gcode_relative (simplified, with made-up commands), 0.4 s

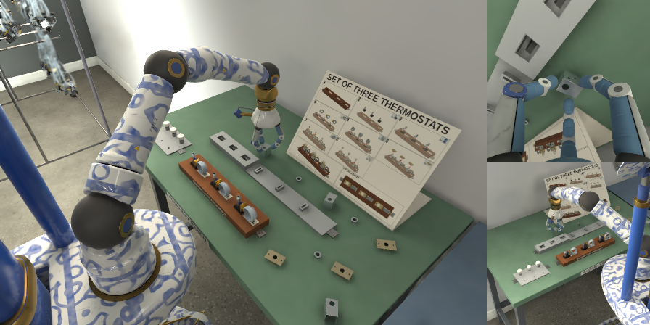R 577 262 892, 0 0 -100, 93 38 0, 38, tips 0 -27 146, 23 13 146, -23 13 146. Base. Camera 124 -490 1559, 34 68 -65, 89 -46 -2

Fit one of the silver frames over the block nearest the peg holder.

G91 G1 X-0.1 Y0.4 Z-8.3 A0.0 B0.0 C0.0 S38.4
M100 (index) 1.2 1.2 1.0
M100 (middle) -1.2 0.8 1.0
